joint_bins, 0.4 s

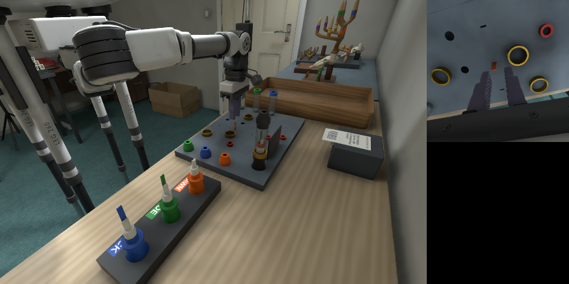R joints 25 107 -88 110 -73 86 -94, 630 241 89, 0 -1 -100, -1 -100 1, 21. Torso joints 542. Camera 947 -326 387, -50 68 -54, 82 57 -4

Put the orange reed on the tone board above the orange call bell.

124 125 124 127 124 125 130 49 128
